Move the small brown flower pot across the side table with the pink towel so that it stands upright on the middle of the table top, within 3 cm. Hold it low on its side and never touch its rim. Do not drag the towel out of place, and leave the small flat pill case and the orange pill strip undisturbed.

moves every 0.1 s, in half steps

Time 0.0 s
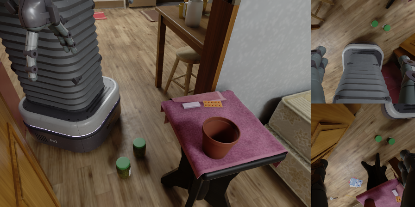C540 R436564365500600500527500596126t500425646i512574647m488574647e352530404 L483546467500600500473500404126t500575645i512426647m488426647e463521554

R499496503 L499498503
R508496504501506497500t500505500i500495500m500495500
R521498510498514494500
R534498516498524489500
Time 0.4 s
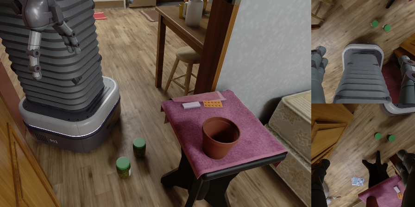C540 R439564366503600500534500594122t500430646i512569647m488569647e353531405 L483546467500600500473500404126t500575645i512426647m488426647e463521554

R544498519500532486500t500502501
R548500518502534484500t500510503i500492502m500492502 L498496501
R552502516502534484500t500502501i500498501m500498501
R552502513503536483500t500508502i500493502m500493502
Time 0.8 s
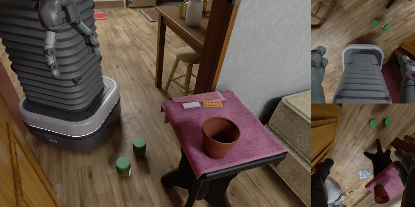C540 R450565370513599499556493583113t500435648i512565648m488565648e360534412 L483546467500600500473500404126t500575645i512426647m488426647e463521554

R552502513503536483500t500496498i500503499m500503499
R550504510504536485500t500501500i500499500m500499500e541512540
R549506508506536484500t500506500i500495500m500495500
R549504506508536483500t500497499i500503499m500503499
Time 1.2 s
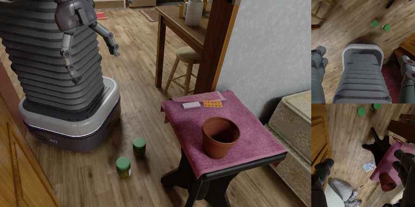C540 R461566371524597498574483565107t500438648i512562648m488562648e368536420 L483546467500600500473500404126t500575645i512426647m488426647e463521554

R548506504508536483500t500495498
R547506502508534483500
R546506501509534484500
R547504498511534483500
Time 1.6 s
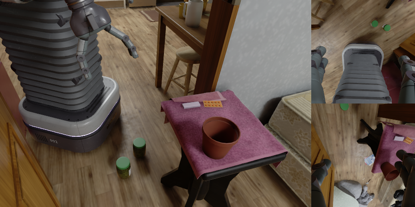C540 R472568371535594497585470542119t500431646i512567647m488567647e376537427 L483546467500600500473500404126t500575645i512426647m488426647e463521554

R545506496512534482500
R544508494512532482500
R543508493512532482500
R542506491513532484500e540496528
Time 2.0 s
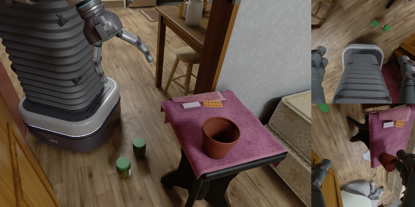C540 R482570370546589496588456518119t500431645i512568647m488568647e383537432 L483546467500600500473500404126t500575645i512426647m488426647e463521554

R540506492515532483500
R541504489515532483500e528496510
R540506488517532482500e514498493 L498498501
R537506487518530483500e518498495
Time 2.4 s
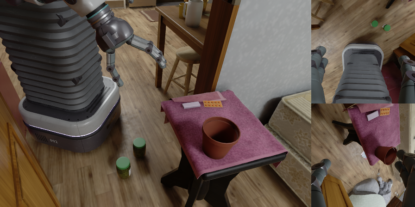C540 R491572367555583495583445492119t500431645i512568647m488568647e389536435 L483546467500600500473500404126t500575645i512426647m488426647e463521554

R537504487519530482500e524498501
R539502486521530481500e516498492
R535502484519528482500e515498490
R532502483519526482500e522496497
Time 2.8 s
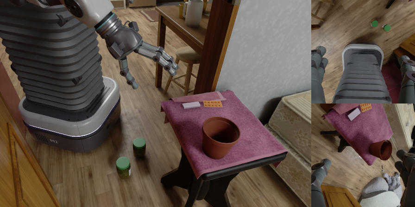C540 R500573364564576494571438466119t500431645i512568647m488568647e393536434 L483546467500600500473500404126t500575645i512426647m488426647e463521554

R533502485521526481500e516498492
R529500483522526483500e512498485
R530498480524526482500e522496493
R528498481526526481500e530494502
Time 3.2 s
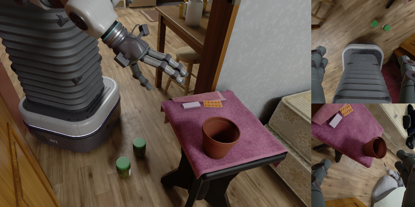C540 R506573360573569493554438443119t500431645i512568647m488568647e396535432 L483546467500600500473500404126t500575645i512426647m488426647e463521554

R529498483526526481500e528494498
R527494482527524482500e513498484
R524492482525522483500e512498482
R523490480527522482500
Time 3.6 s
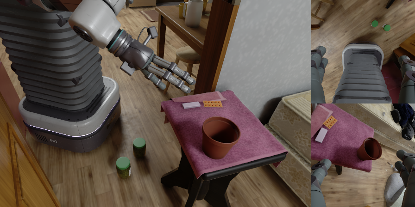C540 R513573356580560492535445424119t500431645i512568647m488568647e400534430 L483546467500600500473500404126t500575645i512426647m488426647e463521554

R523490480528522481500
R520490479528520481500
R518488481527518482500
R517484482528518481500
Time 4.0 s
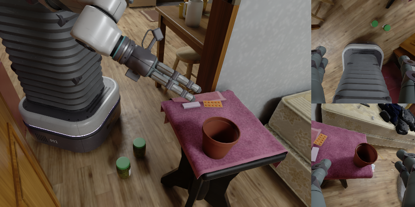C540 R517571351586550492516459410119t500431645i512568647m488568647e405533430 L483546467500600500473500404126t500575645i512426647m488426647e463521554

R515482483528518481500
R514480481531518482500
R512480482531516482500
R511478483531514482500
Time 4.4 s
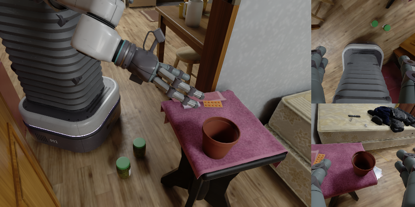C540 R521567347591540491499480402119t500431645i512568647m488568647e410531429 L483546467500600500473500404126t500575645i512426647m488426647e463521554

R506474484531512482500
R504474485528512484500
R502478489523510487500
R502486496513506491500
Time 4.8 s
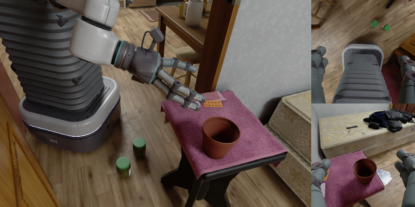C540 R522563344594532491491499400119t500431645i512568647m488568647e413530429 L483546467500600500473500404126t500575645i512426647m488426647e463521554

hold
R500494500502500499500
hold
hold
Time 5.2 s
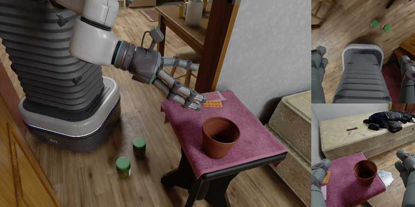C540 R522562344595531491490501400119t500431645i512568647m488568647e414530428 L483546467500600500473500404126t500575645i512426647m488426647e463521554

R498504501 L498502501
R497516502e493520493 L498514501e504514499
R497530502e486542490 L498528501e511532502
R497544502e483560489 L499542503501500502500e518544502
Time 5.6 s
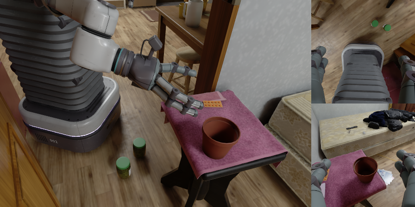C540 R522568344594531491490500400119t500431645i512568647m488568647e412534427 L483551467500600500473500404126t500575645i512426647m488426647e464524554

R500550500498500501500e484562487 L501548502e522544504
R498552501e487560487 L499552503e522544507
R498544504500500500500e490558492 L497546502e523544506
R497536502e493556493 L497538502e524542503
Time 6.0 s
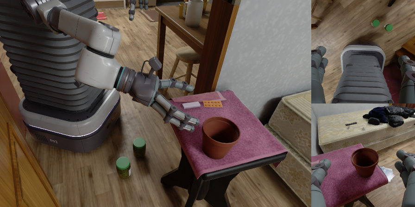C540 R522579344594532491490500400119t500431645i512568647m488568647e408546425 L483562467499600501473500404126t500575645i512426647m488426647e468534556

R498536501e494556492 L498538501e526542502
R500538500e494556492 L498544501499500503500e524544503
R498538501e494556492 L498554501501500504500e517552501
R498538501e494558492 L497562502502500506500e509558499
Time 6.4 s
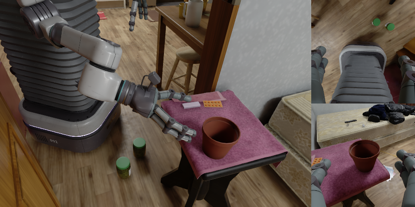C540 R522589344594532491490500400119t500431645i512568647m488568647e407558424 L483573467497600501473500404126t500575645i512426647m488426647e473544556

R498536501e494558492 L495564503502500506500e506562498
R499536503e493556490 L494570502503500508500e504564499
R498534501e493558490 L494572502503500508500e503564498
R500532500e492558488 L492570503501500509500e503566498
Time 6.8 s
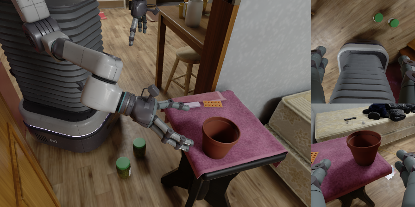C540 R522597344594532491490500401119t500431645i512568647m488568647e404571423 L482588467491600503473500404126t500575645i512426647m488426647e473557556

R501528502e490560485 L493566504500500507500e504566499
R501516502e490558485 L495550503502500506500e508564494
R500500500501500497500e489538483 L497528502e507542493
Re491512487
